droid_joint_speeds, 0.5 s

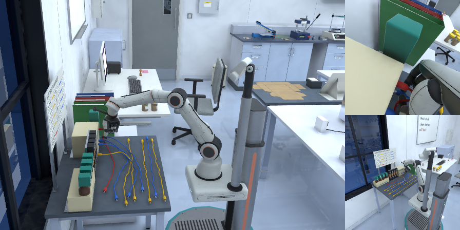R joints 24 32 78 -40 63 67, 697 -328 42, 21 22 -95, -3 -97 -23, 0, tips 24 53 154, 26 79 156, 9 64 89, -14 61 79, -31 59 72. Torso joints 347. Base. Camera 559 1735 1109, -14 -91 -40, -99 13 4

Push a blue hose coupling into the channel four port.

[-0.01, 0.05, -0.08, -0.01, 0.04, -0.01, 1.00, 0.000, 0.000, 0.000, 0.000, 0.000, 0.000, 0.000, 0.000, 0.000, 0.000, 0.000, 0.000, 0.000, 0.000, 0.000, 0.000, -0.001, 0.000, -0.001]
